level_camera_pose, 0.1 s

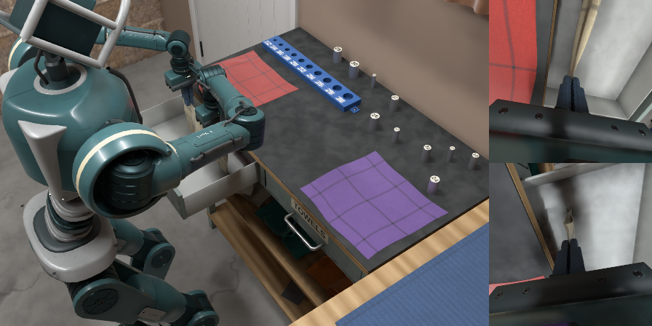R -136 1078 1190, 0 100 0, -84 0 -54, 2. L -238 1077 1360, 0 100 0, -84 0 -54, 2. Base. Camera 1884, -4 71 71, 100 6 0
R466769548500600500416500446002 L441769590500600500416500446002 B500500500

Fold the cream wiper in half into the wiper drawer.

R464772546500600500416500446000 L438772589500600500416500446000
